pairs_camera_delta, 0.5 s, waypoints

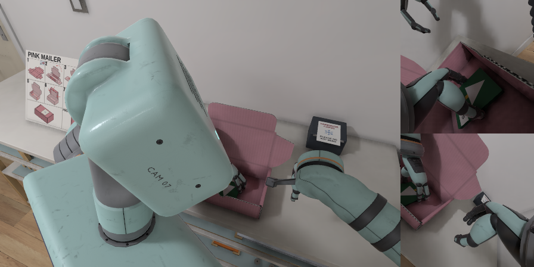R 238 142 641, 3 75 67, 34 -63 70, 34, tips 13 16 105, 17 63 106, 3 63 105. L 89 169 822, 4 75 66, -93 -22 30, 70, tips 13 0 105, 18 -83 106, 3 -83 105. Base. Camera 691, -3 -75 -67

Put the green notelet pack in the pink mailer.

R: position x=+0 y=+0 z=+0 rotation rx=-0.4 ry=-0.1 rz=+0.0 thumb thumb_x=+0 thumb_y=+0 thumb_z=+0 index index_x=+0 index_y=+0 index_z=+0 middle middle_x=+0 middle_y=+0 middle_z=+0 | L: position x=+0 y=+1 z=+1 rotation rx=-0.1 ry=-0.6 rz=-0.3 grip=+6 thumb thumb_x=+0 thumb_y=+4 thumb_z=+0 index index_x=+0 index_y=-3 index_z=+0 middle middle_x=+0 middle_y=-4 middle_z=+0
